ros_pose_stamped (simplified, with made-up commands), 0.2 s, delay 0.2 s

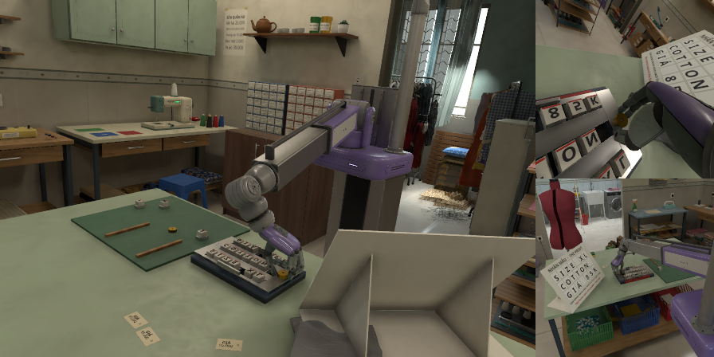R 728 313 47, 0 0 -100, -62 78 0, 26, tips 15 27 121, 24 68 123, 6 67 123, -8 31 78, -18 32 70. Base. Camera 1357 857 518, -68 -68 -27, -72 69 8
pose: {position: {x: 0.7284, y: 0.3132, z: 0.0473}, orientation: {x: -0.329, y: 0.944, z: 0.001, w: 0.003}}
gripper: {position: 0.0259}
thumb: {thumb_x: 0.0152, thumb_y: 0.0268, thumb_z: 0.1214}
index: {index_x: 0.0240, index_y: 0.0684, index_z: 0.1227}
middle: {middle_x: 0.0063, middle_y: 0.0672, middle_z: 0.1228}
ring: {ring_x: -0.0084, ring_y: 0.0312, ring_z: 0.0781}
little: {little_x: -0.0182, little_y: 0.0324, little_z: 0.0702}
base: {forward: 0.0000, left: 0.0000, turn_left: 0.000}

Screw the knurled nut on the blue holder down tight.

pose: {position: {x: 0.7286, y: 0.3134, z: 0.0465}, orientation: {x: -0.216, y: 0.976, z: 0.001, w: 0.000}}
gripper: {position: 0.0186}
thumb: {thumb_x: 0.0154, thumb_y: 0.0295, thumb_z: 0.1219}
index: {index_x: 0.0240, index_y: 0.0643, index_z: 0.1227}
middle: {middle_x: 0.0063, middle_y: 0.0645, middle_z: 0.1229}
ring: {ring_x: -0.0083, ring_y: 0.0310, ring_z: 0.0769}
little: {little_x: -0.0180, little_y: 0.0327, little_z: 0.0703}
